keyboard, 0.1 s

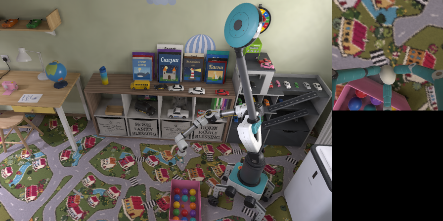R 136 1898 1401, -1 98 18, 100 3 -9, 27, tips 0 -21 198, 17 9 199, -18 9 198. Base. Camera 2213, 0 66 75, 100 0 0

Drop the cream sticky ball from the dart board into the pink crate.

> x15 B -5 8 3.5
